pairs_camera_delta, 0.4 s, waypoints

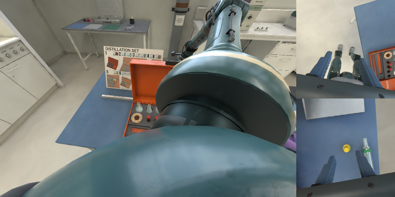R 216 -185 764, -22 62 75, 4 -76 64, 44. L -331 67 124, -8 61 79, 58 -62 53, 60. Base. Head -55 50. Camera 571, 0 -64 -77

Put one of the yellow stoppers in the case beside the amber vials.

R: position x=-1 y=+10 z=+12 rotation rx=+0.0 ry=-0.4 rz=+0.3 grip=-4 | L: position x=+0 y=+0 z=+0 | base forward=+0 left=+0 turn_left=+0.0
